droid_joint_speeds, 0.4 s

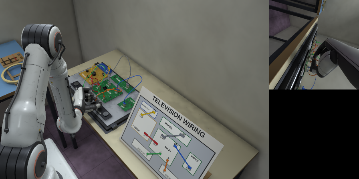R joints -46 50 132 32 -92 -45, 508 379 66, 92 5 -38, -3 100 7, 0, tips 24 52 154, 26 77 157, 9 64 89, -14 61 80, -31 59 72. Torso joints 585. Base. Camera 87 -459 967, 46 58 -67, 78 -62 0

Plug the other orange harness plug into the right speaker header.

[0.01, 0.11, -0.04, 0.06, -0.21, 0.05, 1.00, 0.000, 0.000, 0.000, 0.000, -0.002, 0.000, 0.000, 0.000, 0.000, 0.000, 0.000, 0.000, 0.000, 0.000, 0.000, 0.000, 0.000, 0.000, 0.000]
